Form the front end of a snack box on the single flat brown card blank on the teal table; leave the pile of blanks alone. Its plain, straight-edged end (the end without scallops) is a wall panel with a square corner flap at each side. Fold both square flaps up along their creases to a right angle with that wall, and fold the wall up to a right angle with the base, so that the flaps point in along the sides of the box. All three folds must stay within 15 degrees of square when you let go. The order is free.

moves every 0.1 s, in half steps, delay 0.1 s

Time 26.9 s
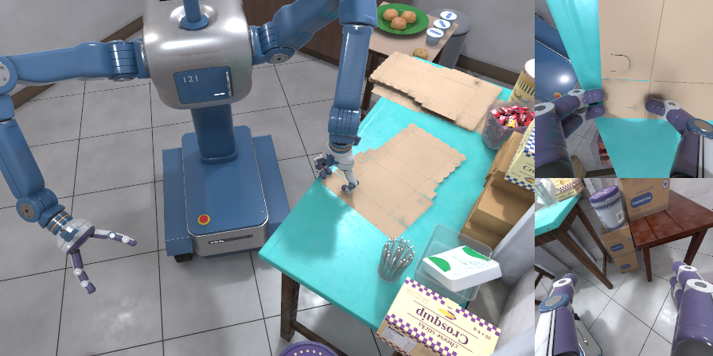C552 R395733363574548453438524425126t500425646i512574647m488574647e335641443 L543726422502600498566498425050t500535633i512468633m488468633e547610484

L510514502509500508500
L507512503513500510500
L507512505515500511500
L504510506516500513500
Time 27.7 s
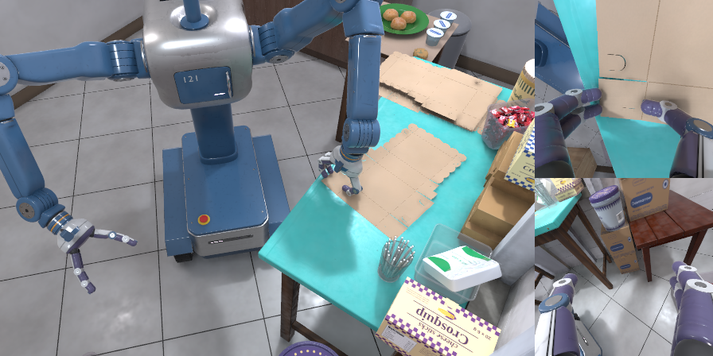C552 R395733363574548453438524425126t500425646i512574647m488574647e335641443 L544725421487598515565520426048t500530629i512465635m488464635e547614477

L505500504525500522500
L504500502525500522500
L504502502525500522500t500495497i500510494m500510494
L504500502527500523500
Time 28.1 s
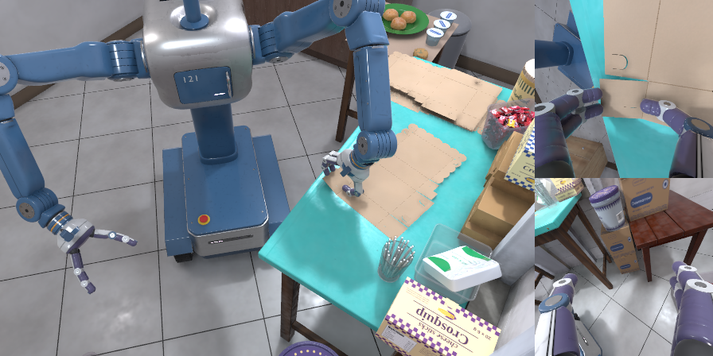C552 R395732363574548453438524425126t500425646i512574647m488574647e335641443 L544723421474592529561539431046t500529631i512466635m488466635e547618470

L504498502523500521500t500496498
L501486507512500512500t500501502i500505499m500505499
L497476512500500500500t500507505i500499503m500499503
L495478511t500511506i500492506m500492506
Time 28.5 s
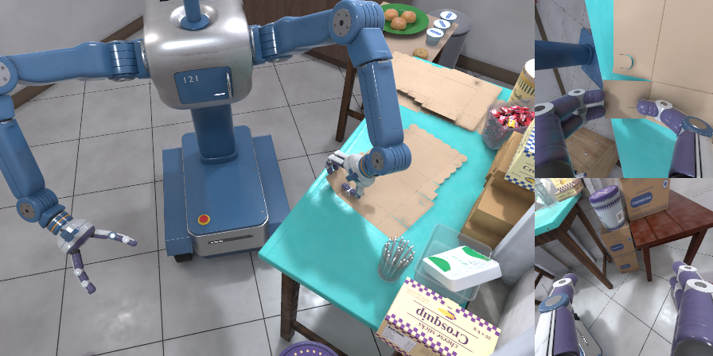C552 R395733363574548453438524426126t500425646i512574647m488574647e335641443 L544721421464584541555554436037t500525629i512471631m488471631e547624465

L497486507499498497500t500510504
Lt500506502
hold
L500500504498500499500
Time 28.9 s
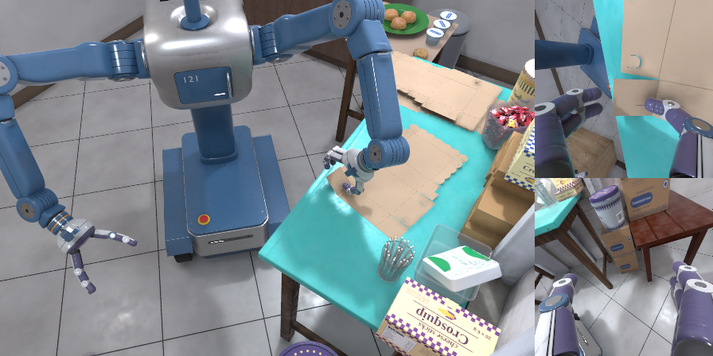C552 R395733363574548453438524425126t500425646i512574647m488574647e335641443 L543718422465585540556553436055t500536634i512464637m488464637e547621467

L499504506489500491500
L499508506478498480500
L499510506472498475500
L499510506472500475500t500501501
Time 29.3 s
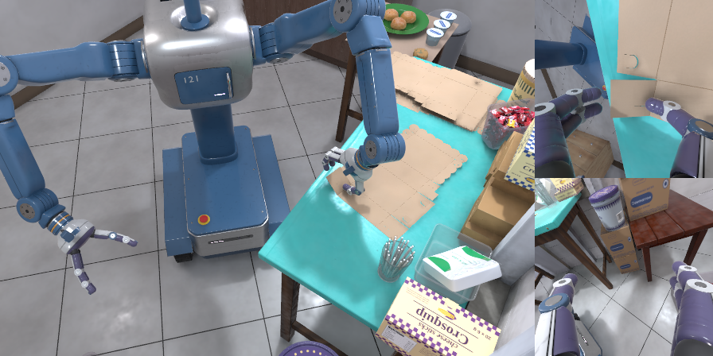C552 R395733363574548453438524426126t500425646i512574647m488574647e335641443 L543720422471590533560544433056t500537635i512464637m488464637e547618471

L502512505472500475500
L505512502472500475500
L510510498474500475500
L511508494476500479500i500500499m500500499
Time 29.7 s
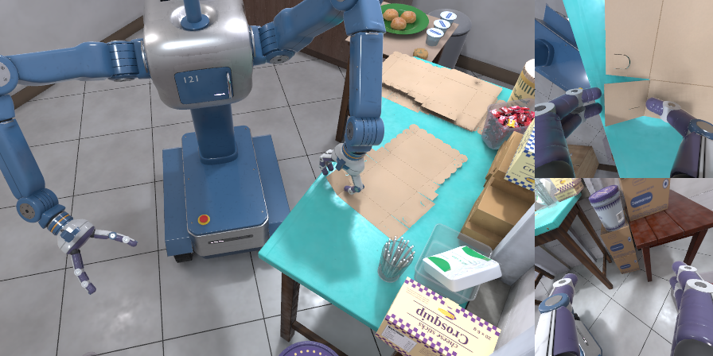C552 R395733363574548453438524425126t500425646i512574647m488574647e335641443 L544723421488598513565517426057t500538636i512464637m488464637e547612479

L512506492485500485500
L514504493492500492500t500498497i500503496m500503496
L512508497502500501500t500498499i500501500m500501500
L510512498509498508500t500495499i500503500m500503500
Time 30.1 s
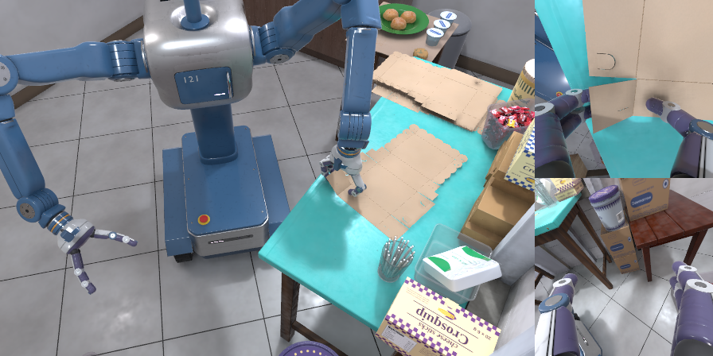C552 R395733363574548453438524426126t500425646i512574647m488574647e335641443 L547725418500600501566501425055t500537635i512465635m488465635e547611481

L507510499517498516500t500497496i500503496m500503496
L505508502523500521500t500500501i500501499m500501499
L504504502525500522500t500500502i500502499m500502499
L504500502522500520500t500498503i500503500m500503500
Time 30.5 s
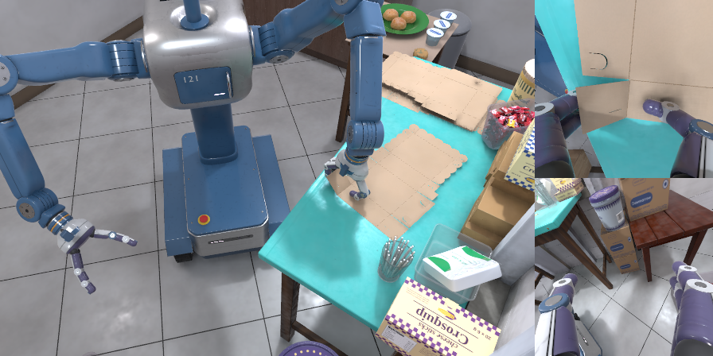C552 R395733363574548453438524426126t500425646i512574647m488574647e335641443 L548726417491599511566514426047t500532630i512468633m488468633e547614476

L504502502519500517500t500498501i500504498m500504498
L504502502519500517500
L504502502518500514500t500496497i500505496m500506496
L504504502516500513500t500494497i500508497m500508497
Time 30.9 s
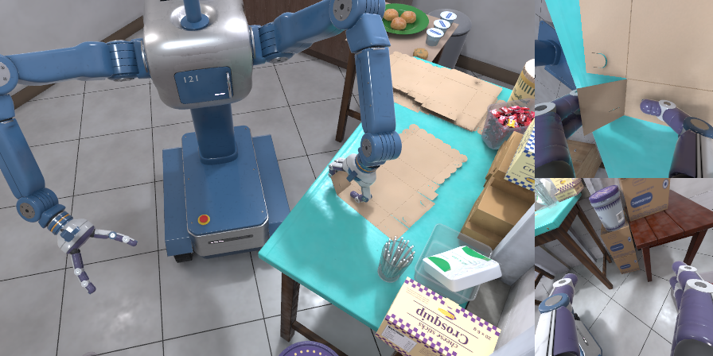C552 R395733363574548453438524426126t500425646i512574647m488574647e335641443 L549724416480595523563531429041t500529630i512471632m488471632e547619469

L504504502515500515500i500506498
L503504503515500515500
Lt500498501i500503500m500503500
L497506507508500506500t500498501
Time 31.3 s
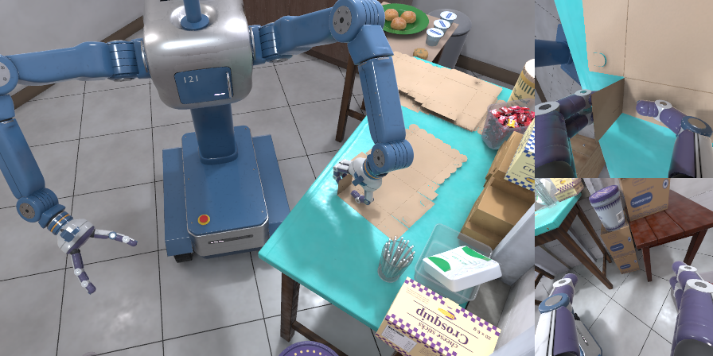C552 R395733363574548453438524426126t500425646i512574647m488574647e335641443 L550723415472591531560542432029t500523627i512477629m488478629e547624465

Lt500497501i500503500m500503500
Lt500497500i500503499m500503499
Lt500497500m500503499
Li500502500m500502500
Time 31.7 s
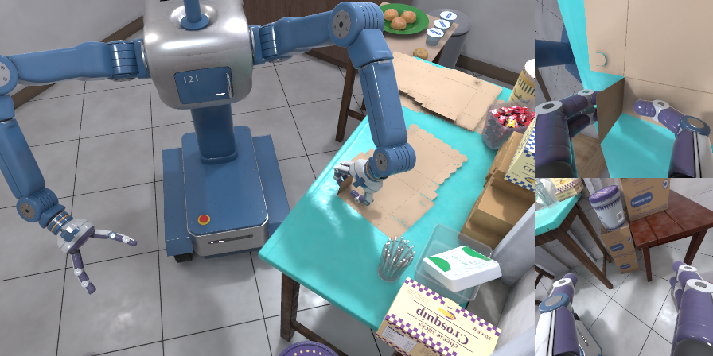C552 R395733363574548453438524426126t500425646i512574647m488574647e335641443 L550723414471590533560544433023t500520627i512480629m488480629e547625463

L498502510t500500501i500501501m500501501
L494492513t500502502i500498501m500498501
L494476515502500501500t500507502i500493501m500493501
L494452513496500498500t500509502i500492501m500492501
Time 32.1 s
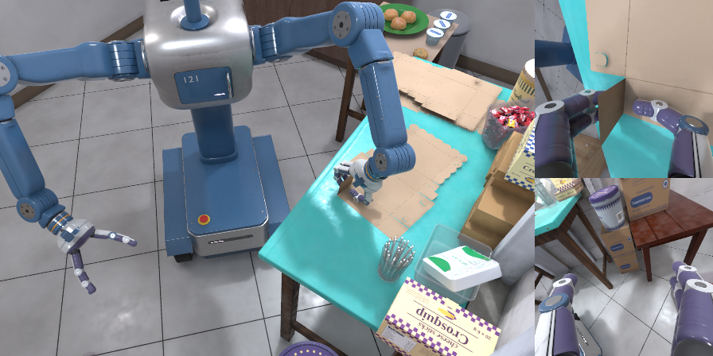C552 R395733363574548453438524426126t500425646i512574647m488574647e335641443 L549723415471589534559545433021t500520628i512481629m488481630e547624464

L496438509493500495500t500508501i500492501m500492501
L501436503493500495500t500506501i500494501m500494501
L510442491494500493500t500505500i500494500m500494500
L529458473490500489500t500504501
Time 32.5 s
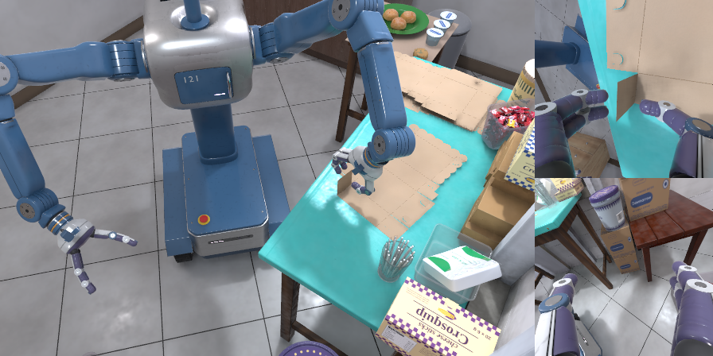C552 R395732363574548453438524425126t500425646i512574647m488574647e335641443 L549712416473591530560540431039t500529630i512472631m488472631e546617470

L543474456486500487500t500503501i500495503m500495503
L558490438482500486500t500505504i500496504m500496504
L568506429481500483500t500504505i500494507m500494507
L571520426480498480500t500504505
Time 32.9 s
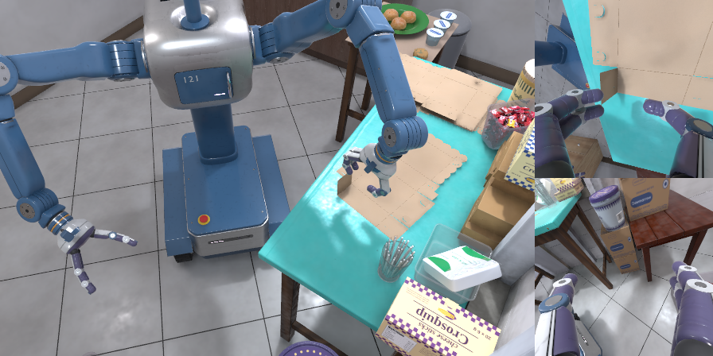C552 R395733363574548453438524426126t500425646i512574647m488574647e335641443 L557706406481596521563529428051t500534631i512466633m488466633e544618468

L568528429479498482500
L559532440481500483500
L546534455483500484500t500501501i500500501
L531534470486500487500
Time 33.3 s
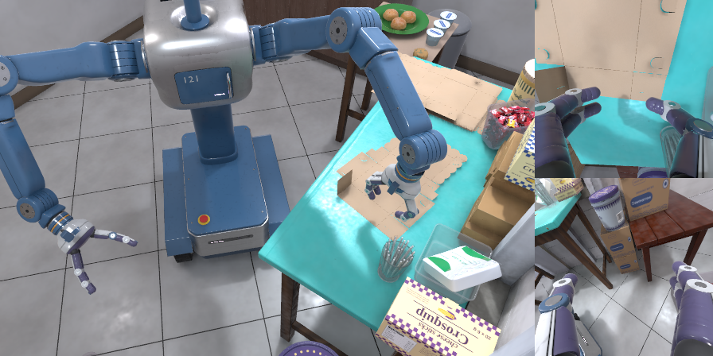C552 R395733363574548453438524426126t500425646i512574647m488574647e335641443 L572712390493599509566511425059t500538637i512462638m488462638e545627460

L517528486491500492500
L508514497t500501500
L502504505
L499498506
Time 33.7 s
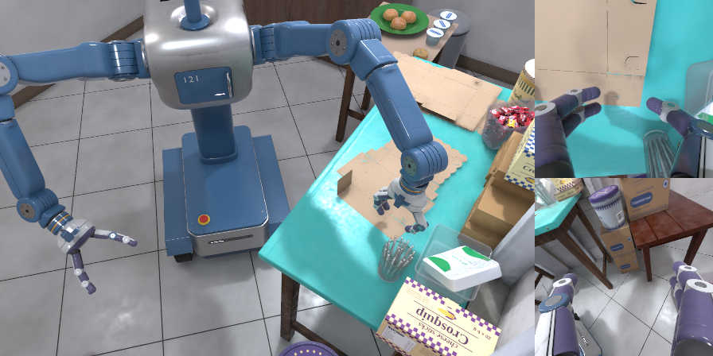C552 R395733363574548453438524426126t500425646i512574647m488574647e335641443 L576717385499600502566502425060t500539637i512462639m488462638e545631457

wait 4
L499498506
hold
hold
L500514504
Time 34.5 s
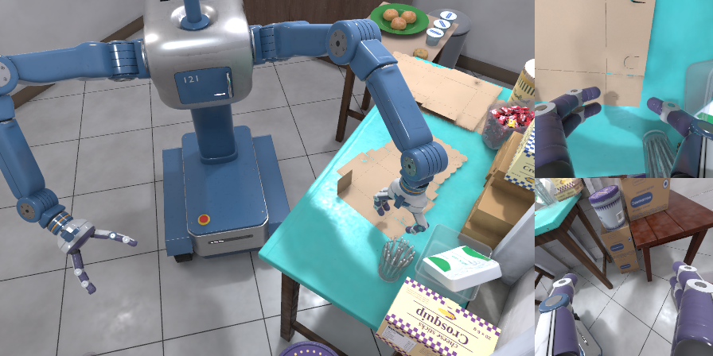C552 R395733363574548453438524426126t500425646i512574647m488574647e335641443 L576717384499600502566502425060t500539637i512462639m488462638e545631457

L500528504
L499530506
L499522508
L499516506498500499500
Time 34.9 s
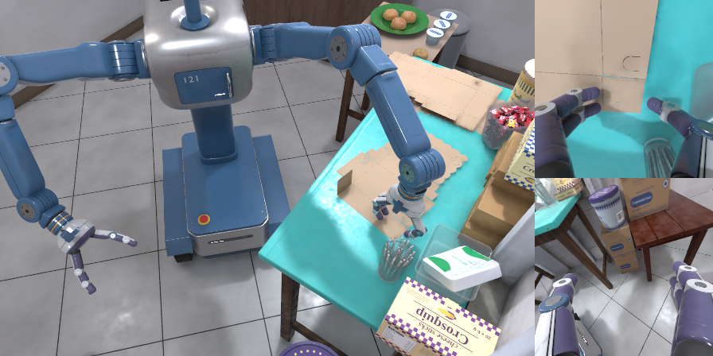C552 R395733363574548453438524426126t500425646i512574647m488574647e335641443 L576723384499600502566502425060t500539637i512462639m488462638e545633456

L499516506t500498498i500503496m500503497
L499514508t500498500i500501500m500502500
L495514511t500495499i500503500m500503500
L494514513502500501500t500492499i500504500m500504500
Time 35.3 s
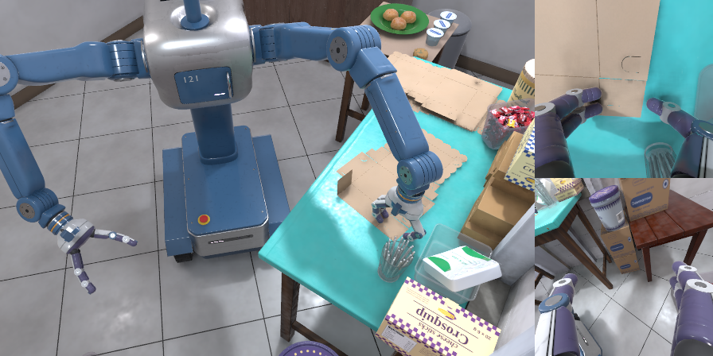C552 R395733363574548453438524426126t500425646i512574647m488574647e335641443 L576725384500600500566501425057t500538636i512464637m488465637e545634455

L494518513t500495499i500502500m500502499
Lt500496499i500501500m500501499
Lt500497499i500501500m500501499
L498514510m500501500
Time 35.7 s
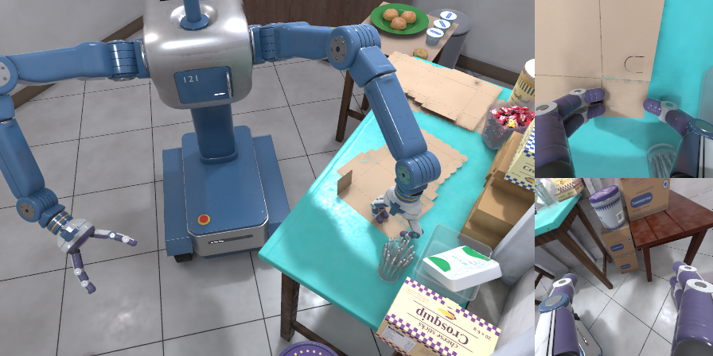C552 R395733363574548453438524425126t500425646i512574647m488574647e335641443 L576726384499600501565501424048t500534634i512468635m488468635e545634455

Lt500495498i500501499m500502499
L498514510497500497500m500502498
L498514510492500492500
L498512510490500489500
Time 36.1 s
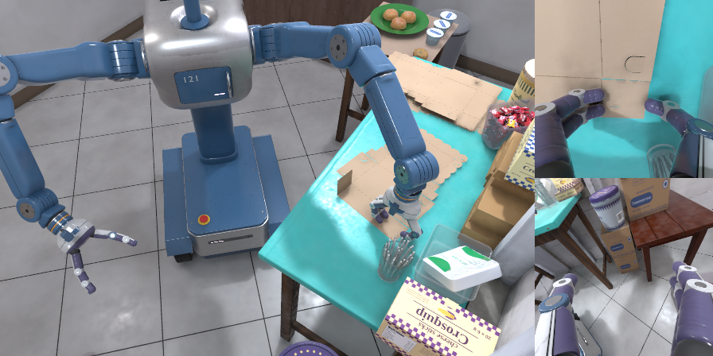C552 R395733363574548453438524425126t500425646i512574647m488574647e335641443 L576726385501600499565499424050t500535633i512469633m488469633e545633456

L499510508486498487500
L499510508484500487500t500492497m500500501
L500510509483500484500
L500508509481498483500
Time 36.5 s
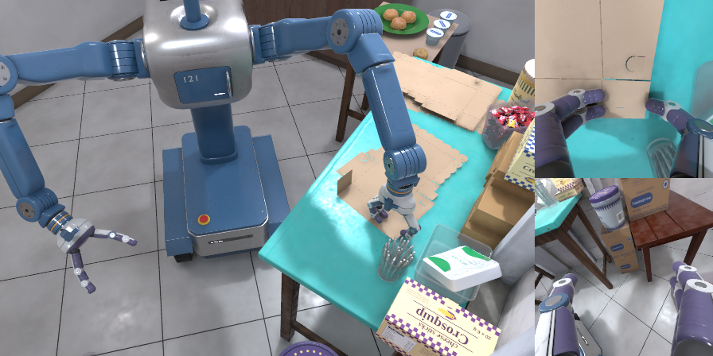C552 R395732363574548453438524425126t500425646i512574647m488574647e335641443 L576725385510599489564485425050t500536634i512469632m488469632e546627460

L500508511478500481500
L500506511476500479500
L499506513478500480500t500493498i500501501m500502501
L496504514478498480500
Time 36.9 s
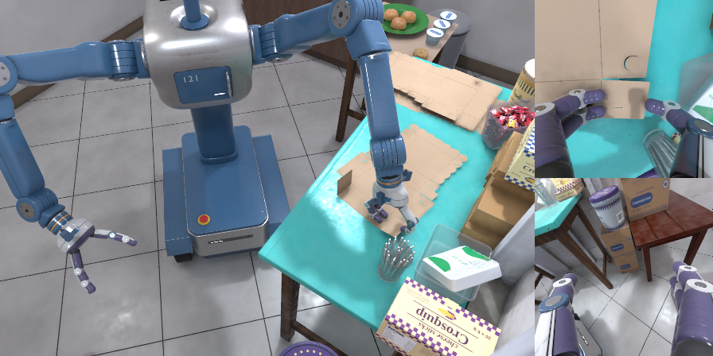C552 R395733363574548453438524425126t500425646i512574647m488574647e335641443 L575724385523594474561466429049t500535633i512470632m488470632e547621467

L496502514478498481500
L496502514478500481500
L497500512479500482500t500494498
L502488505491500492500t500496499i500498502m500498501
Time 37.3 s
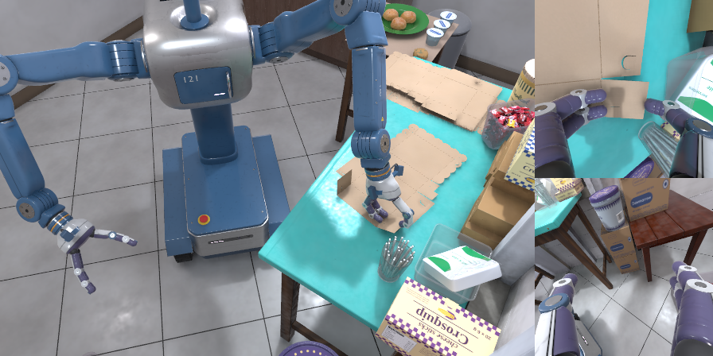C552 R395733363574548453438524425126t500425646i512574647m488574647e335641443 L575722386534585461556448435046t500534633i512471632m488472632e548617472

L506478501502500501500t500500501i500494503m500494503
L505478498t500505504i500493504m500493504
Lt500506503m500494503
L499496506500500500500
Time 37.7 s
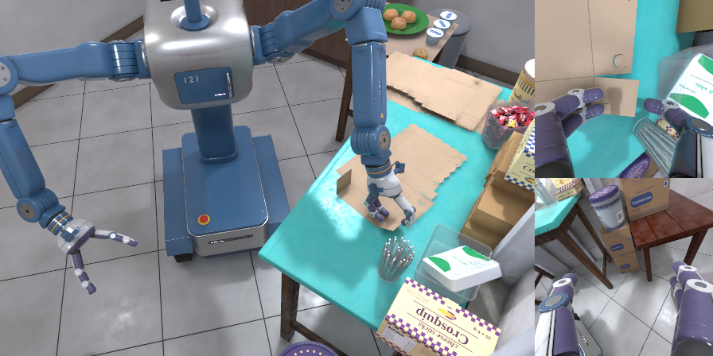C552 R395733363574548453438524426126t500425646i512574647m488574647e335641443 L576718385535585460555447436053t500535635i512465636m488466636e547616474

L501500507
hold
L500502509502498501500
L506506507511498509500
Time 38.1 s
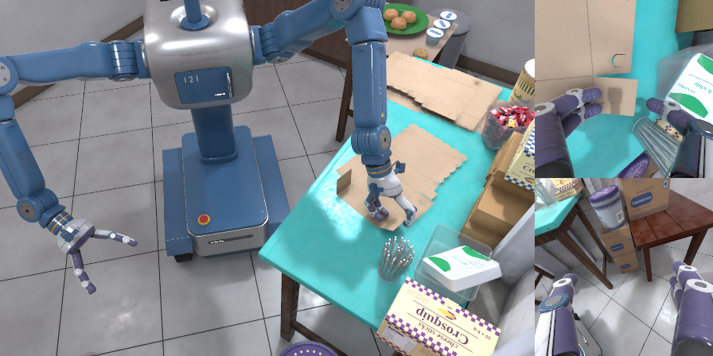C552 R395733363574548453438524426126t500425646i512574647m488574647e335641443 L576718385535585460555447435057t500538636i512464637m488464637e547616474

L508510501521500518500
L507512499527500523500
L502512501528500525500
L496510505528500525500
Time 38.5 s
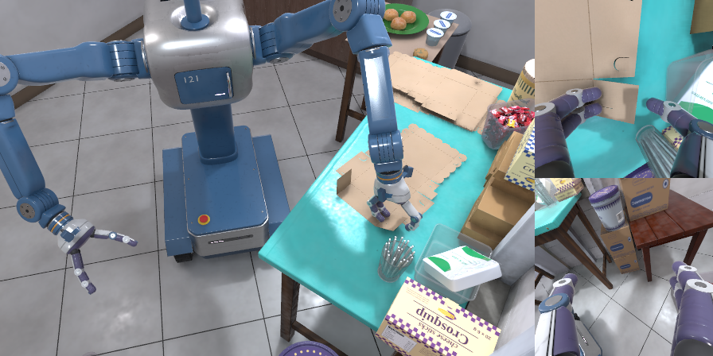C552 R395733363574548453438524426126t500425646i512574647m488574647e335641443 L577721384524594475562465429057t500538635i512464637m488464637e547619469

L494510508528500525500
L490510513526500525500
L488510519523500523500i500500499
L487506520517500516500
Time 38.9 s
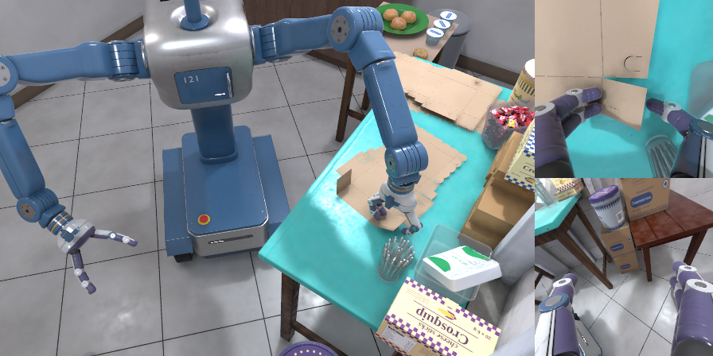C552 R395733363574548453438524426126t500425646i512574647m488574647e335641443 L575723386506600494565491425057t500538635i512464637m488464637e546626461

L489504519t500498497i500503496m500503496
L492508518499500497500t500498499i500501500m500501500
L494512515490500489500t500495499i500502500m500503500
L497510512483500484500t500496496i500503496m500503496
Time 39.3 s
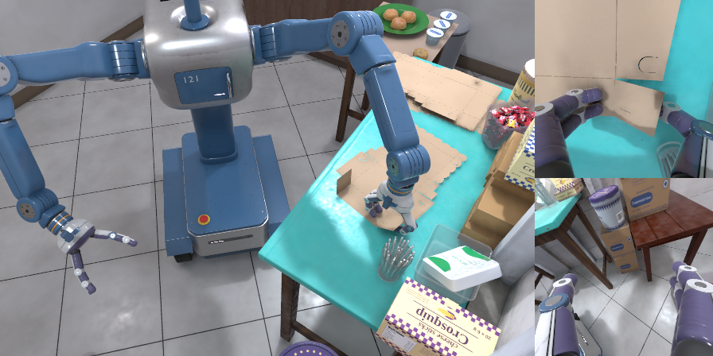C552 R395733363574548453438524426126t500425646i512574647m488574647e335641443 L573725388503600497565496424053t500536634i512466635m488466635e546628460

L497512512478498481500t500498500i500500499m500501500
L497508512476498479500t500499500i500501499m500501499
L497504512478500480500t500497500i500502501m500502501
L497504512481500483500
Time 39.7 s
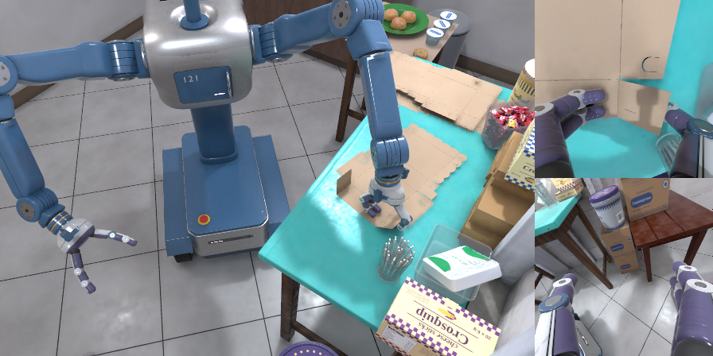C552 R395732363574548453438524425126t500425646i512574647m488574647e335641443 L572725389516597482563477426046t500533633i512470631m488470631e547621467

L497504512484500487500t500495497i500503498m500503498
L497504512486498487500t500495496i500503499m500503499
L496502514486498487500t500493496i500505499m500505499
L496502514488500488500t500495498
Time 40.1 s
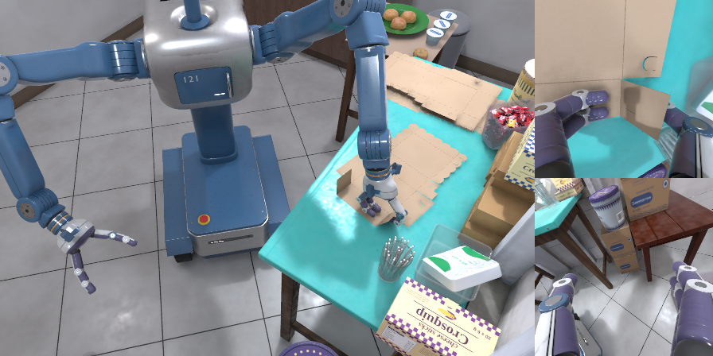C552 R395733363574548453438524425126t500425646i512574647m488574647e335641443 L571724390525593472561463430036t500527629i512475629m488474629e547617472

L497504512488500488500
L498506510491500492500t500498499i500502500m500502500
Lt500497500m500502501
Li500501501
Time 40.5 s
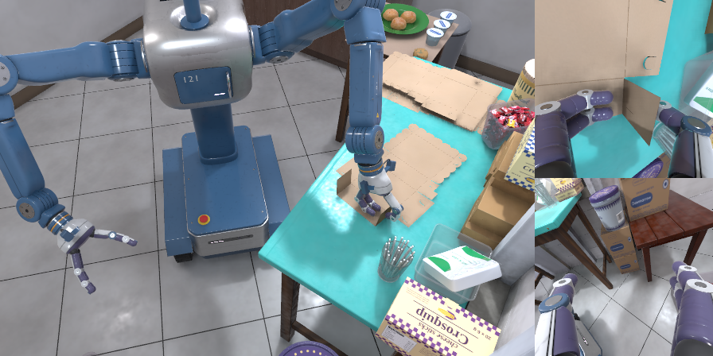C552 R395733363574548453438524425126t500425646i512574647m488574647e335641443 L570724392530589466558455432026t500523628i512480628m488480628e548616474

Lt500497500i500502501m500502501
Lt500497500i500502501
L505504502
L507496499t500501500i500499501m500499501
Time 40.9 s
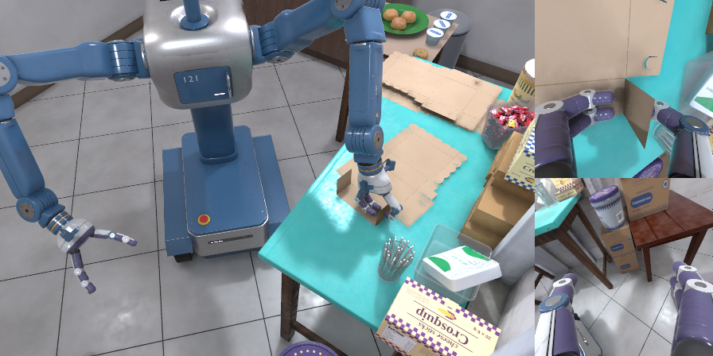C552 R395733363574548453438524425126t500425646i512574647m488574647e335641443 L570724392530589466558455432021t500520628i512482629m488482628e548616475

L508480497498500499500t500506501i500494502m500494502
L508454497502500501500t500508502i500491502m500491502
L506436501505498504500t500507501
L500434504503492508500t500506500i500493500m500493500
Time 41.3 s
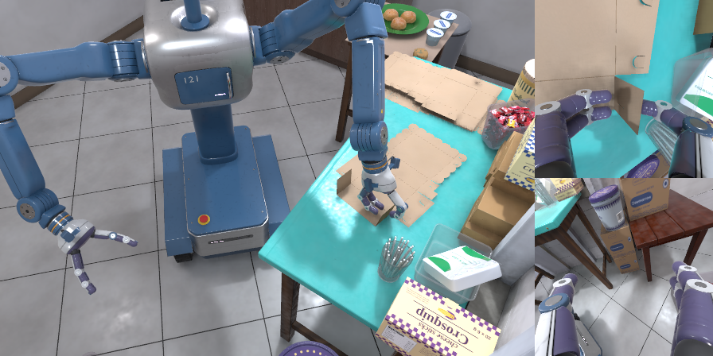C552 R395733363574548453438524426126t500425646i512574647m488574647e335641443 L571718390529590467558456432033t500526629i512476631m488476630e547614476

L496442509503480514500t500504500
L491454516503452528500t500505502i500495500m500495500
L483470523504424537500t500504501i500496501m500496501
L478486530503406538500t500505503i500495504m500495504
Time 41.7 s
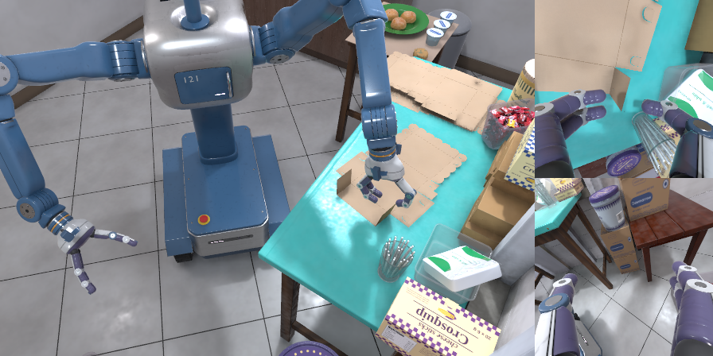C552 R395733363574548453438524426126t500425646i512574647m488574647e335641443 L570707392522594475579468448045t500532630i512470631m488470631e545610479

L475500533504396537500t500504504i500495507m500495507
L477512532508394532500t500505506i500494506m500495506
L481520529510396528500t500504505m500497504
L486532522510402522500
